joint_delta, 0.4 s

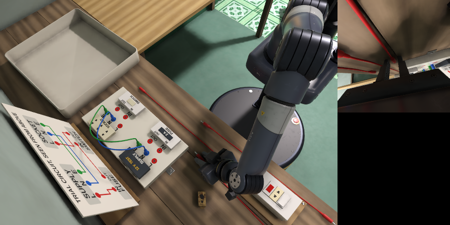R joints -19 70 65 -42 73 -42, 560 23 16, -8 -70 -71, 99 -11 0, 23. Torso joints 527. Camera 827 195 853, -33 -39 -86, -70 71 -6

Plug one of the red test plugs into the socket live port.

R499500503497497507478
